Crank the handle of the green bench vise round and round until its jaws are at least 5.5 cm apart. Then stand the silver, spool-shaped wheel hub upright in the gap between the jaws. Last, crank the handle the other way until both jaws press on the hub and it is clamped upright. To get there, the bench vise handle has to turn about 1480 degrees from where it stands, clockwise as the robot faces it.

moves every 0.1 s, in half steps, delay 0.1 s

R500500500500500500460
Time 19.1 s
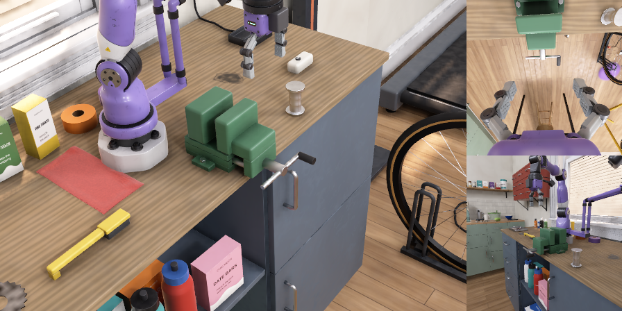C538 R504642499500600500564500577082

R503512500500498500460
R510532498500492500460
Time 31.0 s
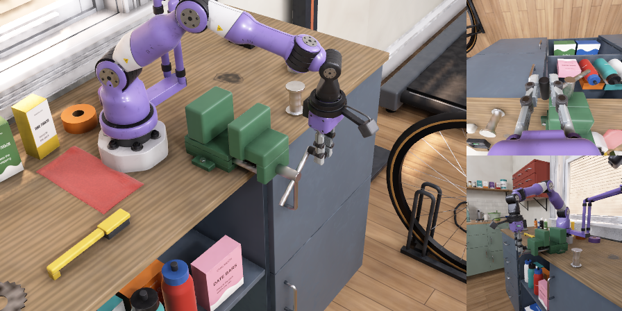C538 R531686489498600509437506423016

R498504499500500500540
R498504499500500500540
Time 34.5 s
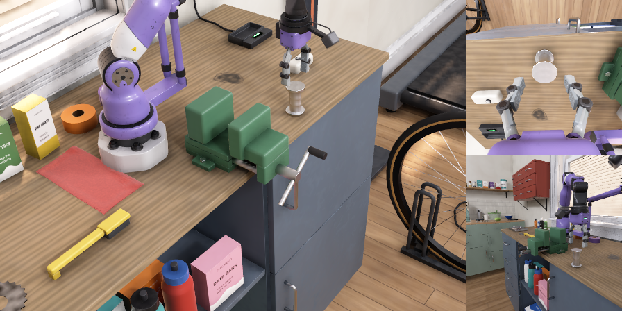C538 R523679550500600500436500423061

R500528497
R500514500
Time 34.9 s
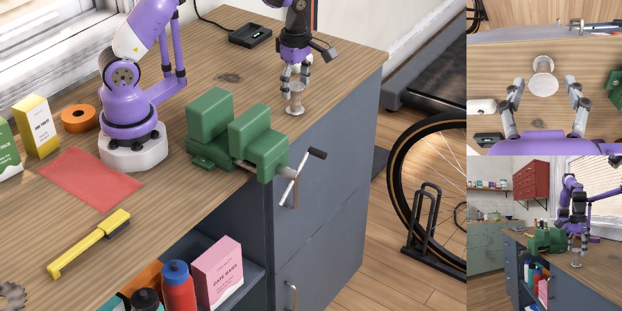C538 R523686550500600500436500423061

hold
R500500500500500500460
R500500500500500500460
R500500500500500500460
hold
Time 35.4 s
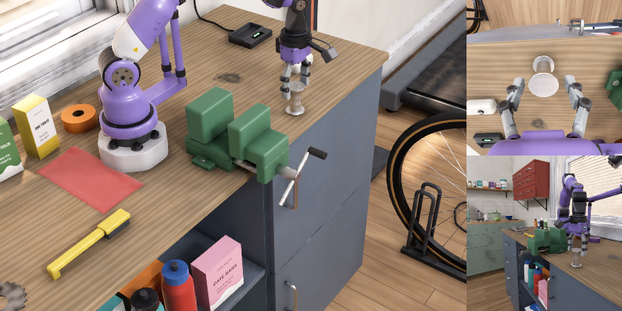C538 R523686550500600500436500423061

hold
R500500500500500500460
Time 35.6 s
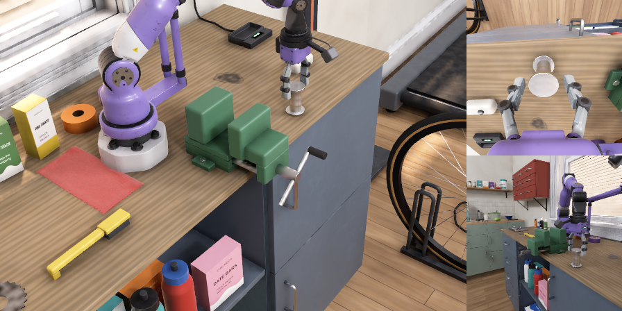C538 R523686550500600500436500423053

R500500500500500500490
R500500500500500500490
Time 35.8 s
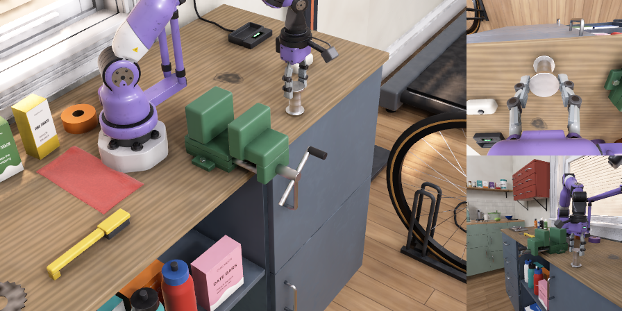C538 R523686550500600500436500423042

R500496500500500500490
R500472500
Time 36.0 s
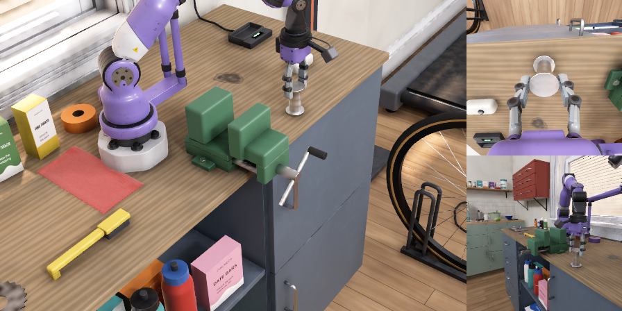C538 R523686550500600500436500423042

R500442500
R498416499
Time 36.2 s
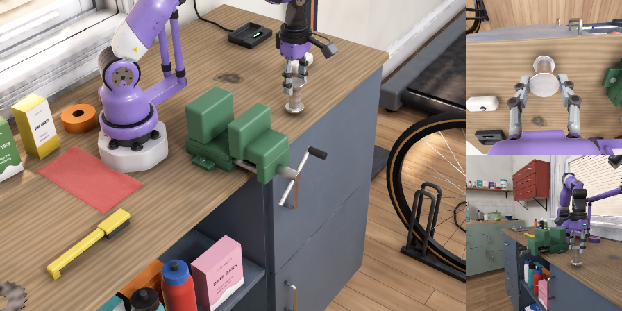C538 R523682550500600500436500423042

R497404495
R486402482
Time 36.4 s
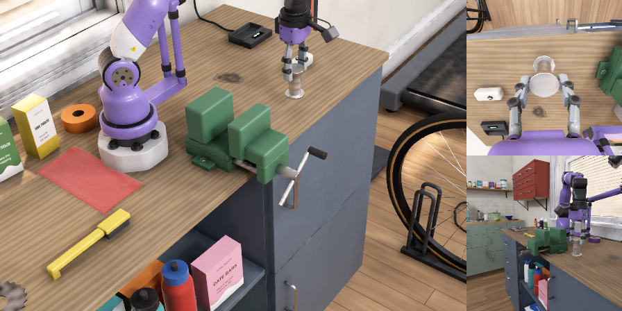C538 R522672550500600500436500423042

R474410469
R457428452
